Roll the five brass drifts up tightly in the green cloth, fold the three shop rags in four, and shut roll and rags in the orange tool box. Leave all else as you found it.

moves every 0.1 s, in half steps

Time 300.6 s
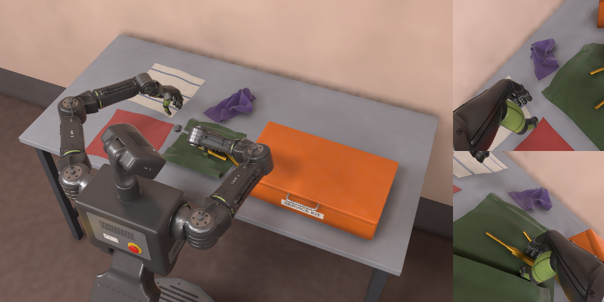C547 R479887601500600500551500586028t515525624i521568625m504568625r488569622l472571609e521818530 L438867644505600497435501424036t514479624i521428626m504427625r488426621l473425610e358814583

hold
Ri500494500m500496500r500495500l500495500
Rt500506500i500494500m500496501r500495500l500494500
Ri500494500m500496501r500495500l500494500
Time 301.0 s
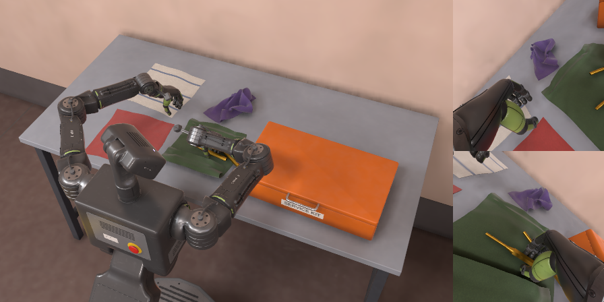C547 R478887601500600500551500586019t515529625i521563626m504564625r488563622l472564609e521818530 L438867644505600497435501424036t514479624i521428626m504427625r488426621l473425610e358814583

Rt500507499i500493499m500495500r500495500l500494500
R502504497t500502499i500493499m500494499r500495500l500494500
Rt500502499i500499499m500494499r500495500l500494500
Rm500495500r500495500l500494500
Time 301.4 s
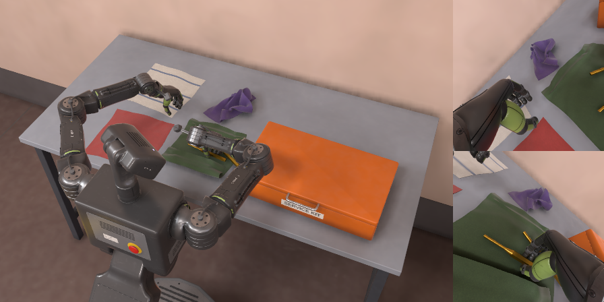C547 R478887601499600500551500586014t515529625i521557626m504558625r487557622l472557610e521818530 L438867644504600497435501424036t514479624i521428626m504427625r488426621l473425610e358814583

Rt500509498i500497499m500500499r500499499l500497500
Rt501517495i500492498m500498498r500497499
Rt502525492i499488496m500496497r500497499
Rt502525492r500498499
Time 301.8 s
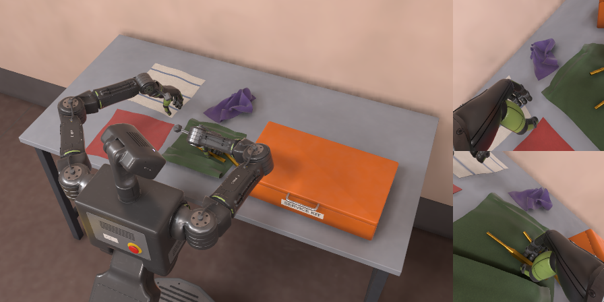C547 R478887601500600500551500586011t515531624i521557625m504557625r487555622l472554610e522818530 L438867644504600497435501424036t514479624i521428626m504427625r488426621l473425610e358814583

Rr501497499 L501498498
Ri499488496
Ri500487495
Rm500495498
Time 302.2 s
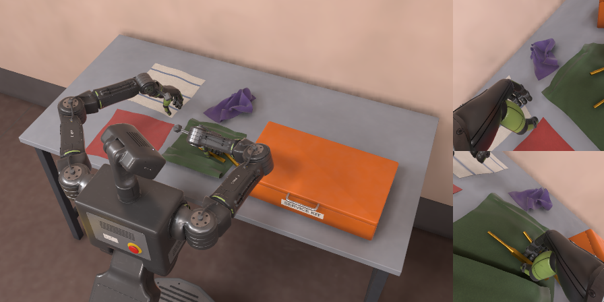C547 R478887601499600500550500586011t515532625i520558626m504557625r488555622l472554610e522818530 L438867644505600497435501424036t514479624i521428626m504427625r488426621l473425610e358814583

R502500497
R501496498
R501488498
R501480498
R501472498
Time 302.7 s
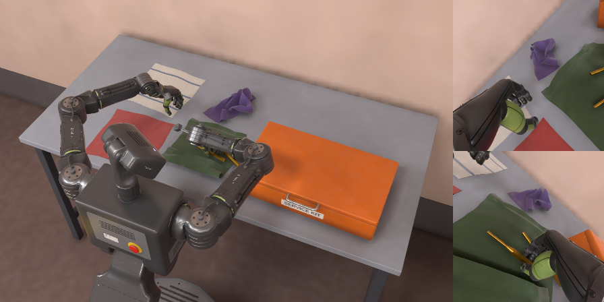C547 R479885601500600500551500586011t516532625i522558626m504557625r488555622l472554610e522817530 L438867644504600497435501424036t514479624i521428626m504427625r488426621l473425610e358814583

R501470496
R497472493
R495478489498498499500
R487480484498494499500
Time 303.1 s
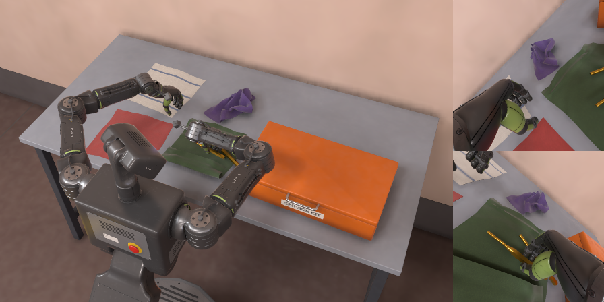C547 R478880600500600500550500587011t516532625i522558626m504557625r488555622l472554610e522814529 L438867644504600497435501424036t514479624i521428626m504427625r488426621l473425610e358814583

R480480476500492500500e501484498
R478484472502492501500e501486498
R476492471500492500500
R472496470500492500500
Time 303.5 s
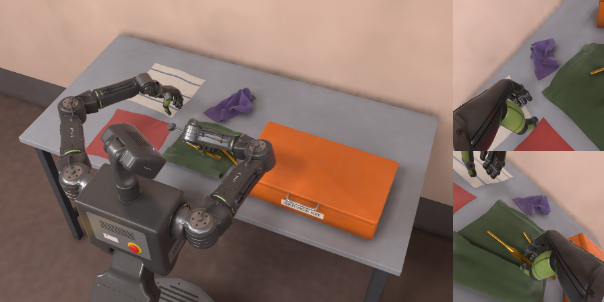C547 R473878595500600500545500589011t516532625i522558626m504557625r488555622l472554610e523812529 L438867644504600497435501424036t514479624i521428626m504427625r488426621l473425610e358813583

R469496471500492500500
R470496469500492500500
R473498469500494500500
R479500471500496500500
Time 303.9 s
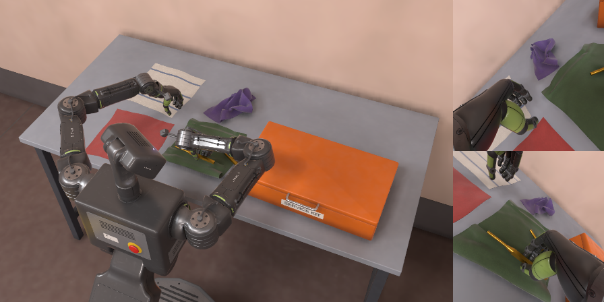C547 R467877589500600500540500592011t516532625i522558626m504557625r488555622l472554610e522812529 L438867644504600497435501424036t514479624i521428626m504427625r488426621l473425610e358813583

R482504473
R487506476e499498502
R493506483
R495502489
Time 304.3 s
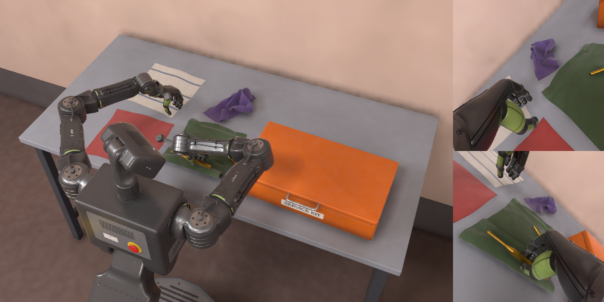C547 R464879584500600500539500592011t516532625i522558626m504557625r488555622l472554610e521812530 L438867644505600497435501424036t514479624i521428626m504427625r488426621l473425610e358813583

hold
hold
hold
R501500498500496500500
R500502500500494500500
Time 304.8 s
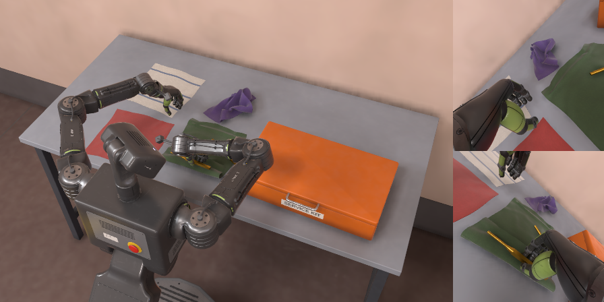C547 R463880584500600500538500592011t516532625i522558626m504557625r488555622l472554610e521812530 L438867644504600497435501424036t514479624i521428626m504427625r488426621l473425610e358813583

R503504500500492500500
R503504500500492500500
R503504500500494500500
R503504500
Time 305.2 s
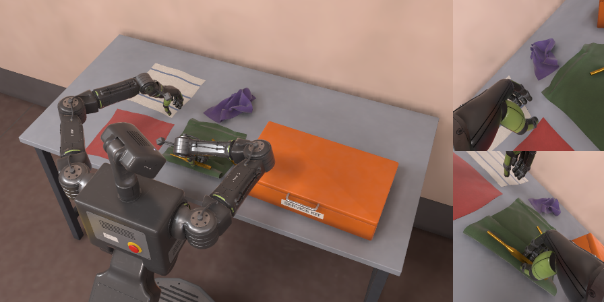C547 R463881584500600500534500594011t516532625i522558626m504557625r488555622l472554610e522813529 L438867644504600497435501424036t514479624i521428626m504427625r488426621l473425610e358813583

R501502498
R501500498
hold
R501498498
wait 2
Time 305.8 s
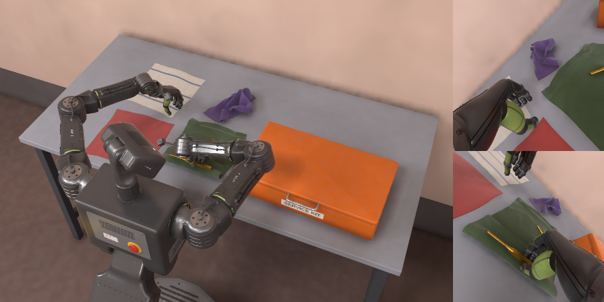C547 R464882585500600500533500594011t516532625i522558626m504557625r488555622l472554610e522814529 L438867644504600497435501424036t514479624i521428626m504427625r488426621l473425610e358813583

R500496497
hold
R500498497t501518494i499490496m501496498r500498499
Rt500506498i499497499m500499499r500499500
Rt500499500i500501500m500501500r500501500l500501500
Rt500497500i500503500m499503500r500503500l500504500
Rt500495500i501505500m500505500r500505500l500506500
